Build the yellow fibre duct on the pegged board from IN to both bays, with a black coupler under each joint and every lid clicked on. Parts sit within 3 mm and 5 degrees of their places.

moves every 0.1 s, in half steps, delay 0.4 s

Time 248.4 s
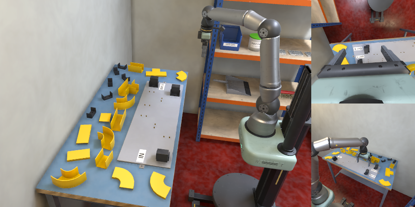C536 R573673621500600500485500401110e632612552

hold
B504500495
B514500482
B528500465
B540501450
B548503440
B551505435
B550507436
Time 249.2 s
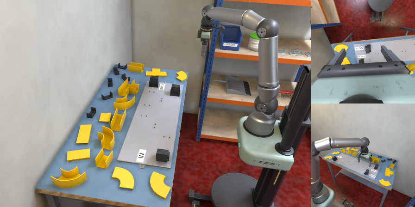C536 R572673626500600500480500402110e627612555

B544509443
B534509454
B522506468
B508502485
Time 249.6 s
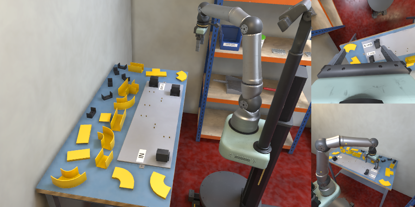C536 R569673644500600500461500408110e610612563

hold
hold
hold
hold
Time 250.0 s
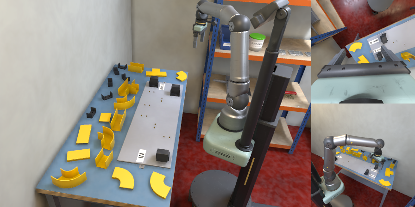C536 R569674651500600500452500412110e602612567

hold
R500504500
R500514500e500514500
R500530500e500532500
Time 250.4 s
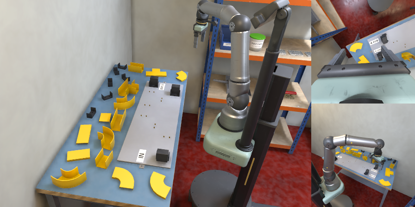C536 R570673651500600500452500412110e602612566

R500544500e500542500
R500548500e500542500
R500548500e500540500
R500540500e500540500
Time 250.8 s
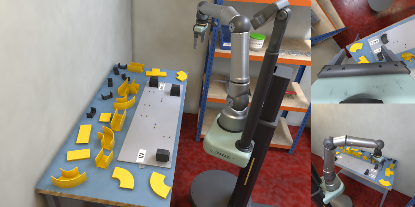C536 R570677651500600500452500412110e602616566

R500524500e500538500
hold
R500500500
hold
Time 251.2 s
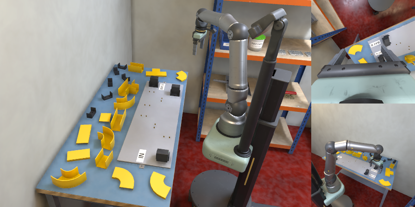C536 R570688651500600500452500412110e602625566

hold
hold
R489506501502492501500
R473512504504482501460
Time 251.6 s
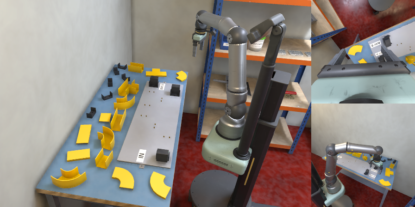C536 R570688651500600500452500412110e602627566

R451520507505468504460
R431528510507456504460
R414534511509444503473
R403538511511436504500
R399540512514434503500
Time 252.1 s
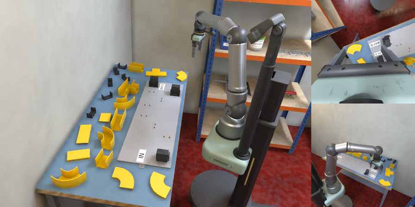C536 R566690651499600502461501408090e601628567

R398540514516434501500
R398538514516436501500
R401540512516436501500
R401540512518434498500
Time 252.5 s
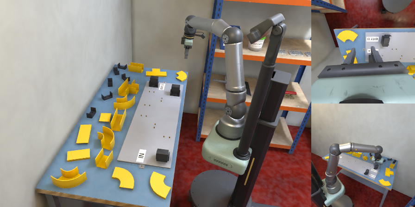C536 R546698654494600507504508400047e595630573

R401538512518436496500
R400538514518436496500
R401538512520436496500
R401540512521436494500
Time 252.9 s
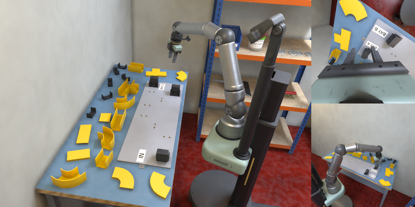C536 R524707656488598515552519417047e586635580

R399540512523438493500
R400540514524438491500
R401538512525438489500
R400538514525440489500
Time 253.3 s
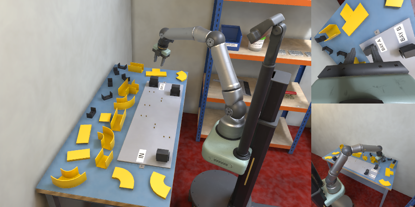C536 R501715659483596522586526455047e576643587

R401538512525440488500
R402540513525440488500
R405538512525444488500
R422536511523454489500
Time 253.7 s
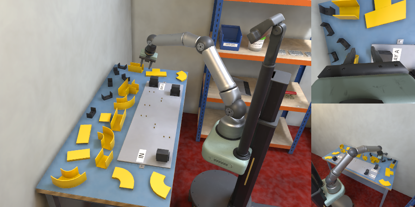C536 R479724662478593530597522505047e563655594

R440534509518466491500
R464526507512480496500
R484518503507490498500
hold
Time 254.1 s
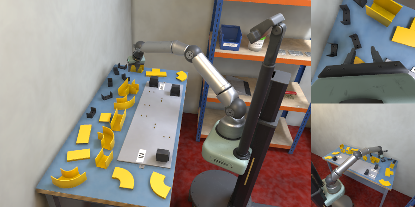C536 R458733664472589535587507549047e550671598

hold
R500500500
hold
R500502500
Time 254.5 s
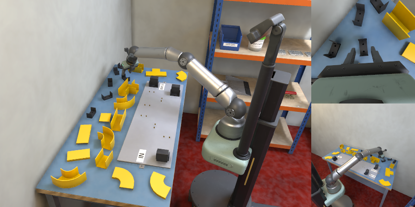C536 R451738665470587538579500561047e547677598

R500508500
R499516502
R499528502
R499540502500498500500
R499542502
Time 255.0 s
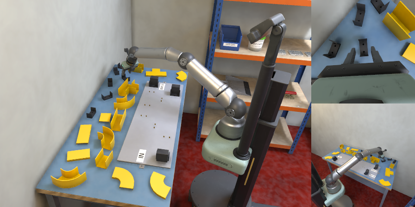C536 R451739665470587538579500561047e546677598

R500534500
R501522498
R500514500500500500477
hold
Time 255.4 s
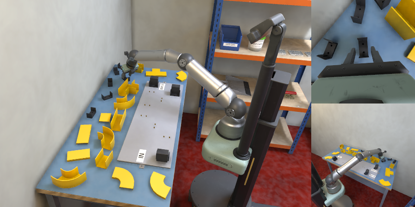C536 R451746666470587538579500562047e546679599

hold
hold
R500500500500500500492
R500492500
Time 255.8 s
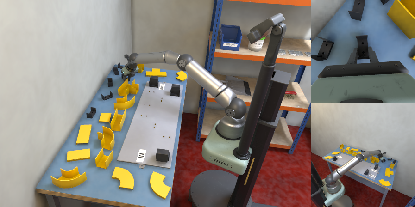C536 R451750666470587538579500562031e546680599

R501480498
R502462494498504499500
R503446484494508500500
R510434465489520501500
R519432445485534501500
R524444424479546499500
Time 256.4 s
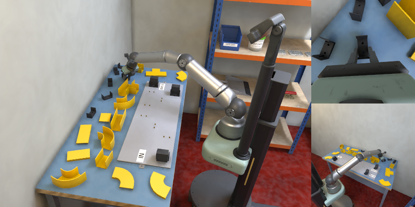C536 R451745665471588538579500561031e546679599

R529460409475556498500
R533480399475562498500
R536492396478566497500
R536500394481568494500
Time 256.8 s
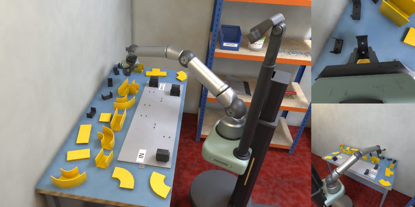C536 R455732653479592534592507540031e547669592

R535502392484570492500
R534502393486570491500
R534502393489570490500
R534502393492570487500
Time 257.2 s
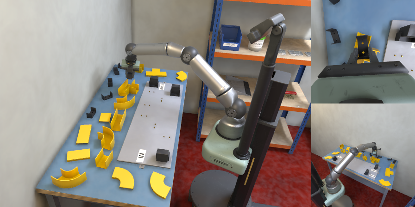C536 R462729631495597525599508490031e548660581

R534500393494570485500
R535500392498570482500
R535500392500568481500
R534504393505568480500
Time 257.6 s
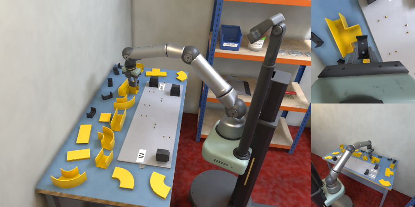C536 R470729607513598515580499440031e547656571

R534510395507566479500
R533526399510562478500
R530542407510558478500
R524550424511548480500
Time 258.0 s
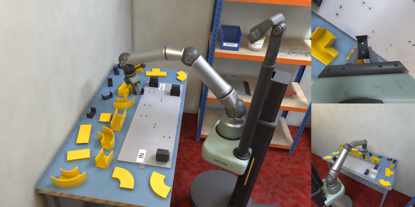C536 R478729584530595504538492408031e546653561

R517552444510534484500
R512542466505520491500
R505526485501510496500
R502510494
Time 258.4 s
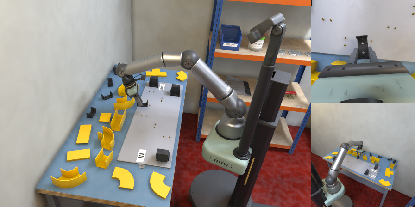C536 R485737564545589495495497400031e543655553

hold
hold
hold
R499504502
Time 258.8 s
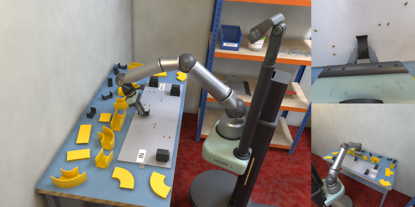C536 R486743559548587493485500401031e541658552

R499510502501502503500
R500514500
R500512500
R500512500
R500510500
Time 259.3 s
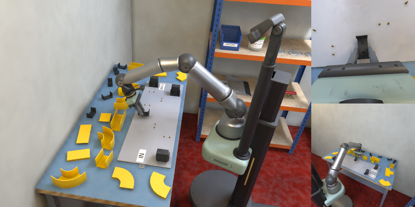C536 R486744559547588493485500401031e541658552

R500508500
R500506500
hold
R500504500
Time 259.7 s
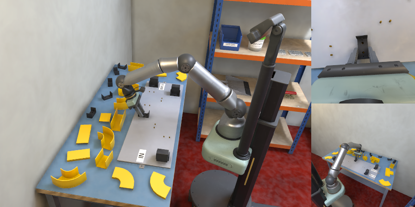C536 R486747559547588493485500401031e540658552

hold
hold
R500500500500500500500
hold
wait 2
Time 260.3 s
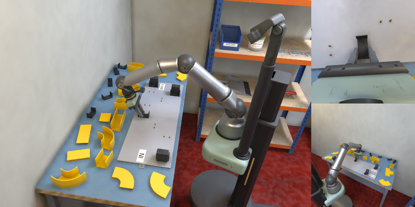C536 R486747559548587493485500401031e540659552

R500500500500500500513
hold
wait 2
R500498500
R500492500
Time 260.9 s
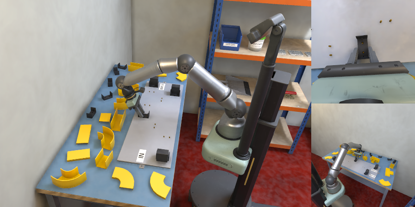C536 R486747559548588493485500401044e540659552

R499480502499498502500
R497462508499496504500
R490450522500488506513
R481448544498476512500
R472456569496464518500
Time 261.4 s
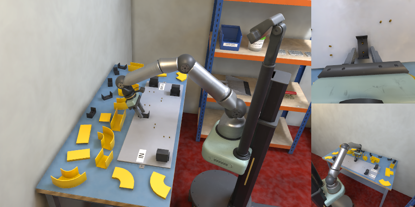C536 R486746559548588493485500401044e541658552

R463468591499452523500
R454480605500444525500
R451492612502440524500
R450500614507438522500
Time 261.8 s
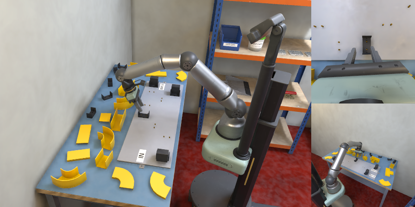C536 R483735566542591497499498400044e544654555

R451500612510436520500
R450500614514434520500
R450502614518436517500
R449500611521436512500
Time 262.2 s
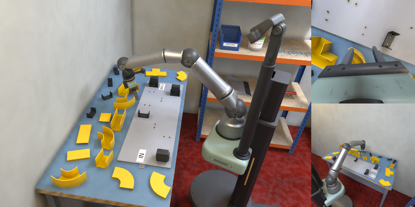C536 R473732589523597512541502409057e545655563

R450500616524436510500
R450498614526438509500
R450498614532440507500
R449498611535442503500
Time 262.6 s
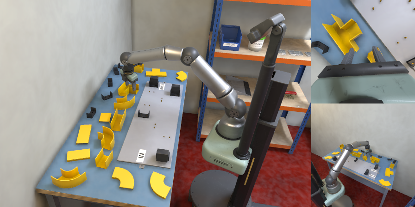C536 R462731614500596528578517440057e546658571

R449498611538442500500
R450498614542444500500
R451498612545448499500
R452502610546450497500
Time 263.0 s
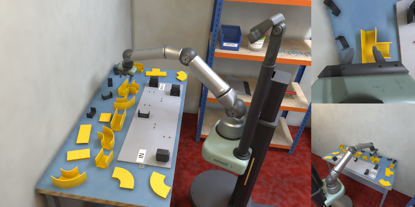C536 R451731640479588543595529487057e545664581

R452510608546454495500
R455518599544460494500
R463528578538470494500
R474530557528480497500
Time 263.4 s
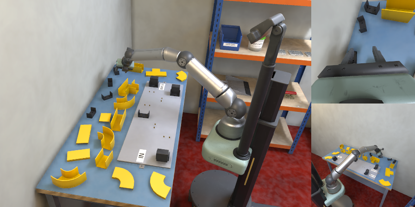C536 R440730665460572556591524535057e542676591

R483524532517488500500
R491516514508494501500
R497508503
R500502500502500501500
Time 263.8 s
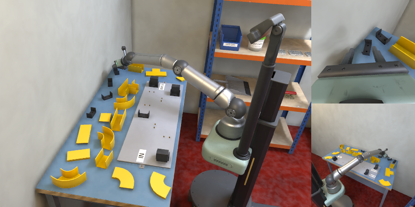C536 R432734684447557563578504562057e539696599

hold
hold
R500508500
R498518499
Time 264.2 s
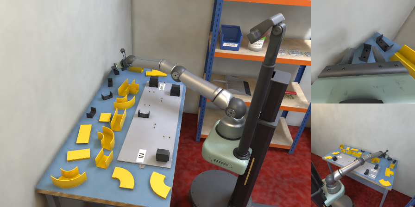C536 R430737688444553564576500566057e538699600

R498532499
R498540499
R500542500
R500536500
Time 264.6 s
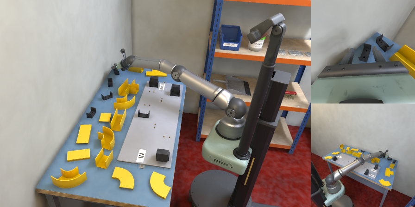C536 R430738687444553564576500565057e538700600

R500524500
R500514500499500497467
R500506500
R502502501500500500500
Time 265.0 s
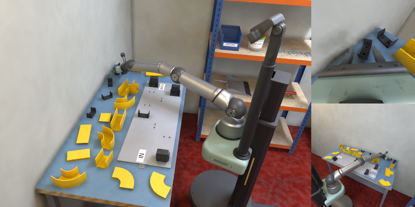C536 R430746687444553564576500565057e537703600

R500500500
hold
R501492498500500500492
R503480497500502500500
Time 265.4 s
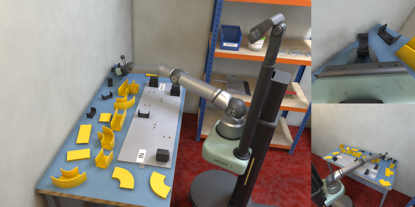C536 R430749687445554564576500565031e537705600

R511458487498504499500
R521442476498506499500
R537430460497510497500
R550434447495514496500
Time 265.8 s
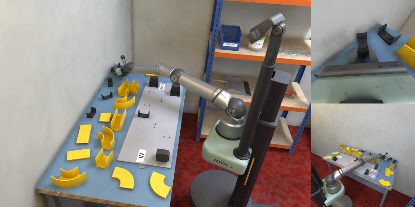C536 R430748687445553564576500565031e537703600

R563446435495518496500
R570466427493522496500
R576484420493524496500
R582496416495526496500
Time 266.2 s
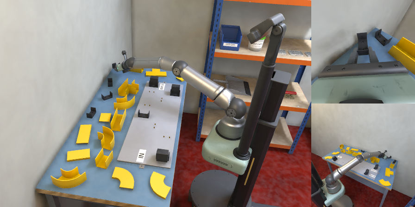C536 R436735680449555566580500561031e541679592

R582500414497526497500
R580502413497526497500
R581502412497526497500
R581502412499526497500
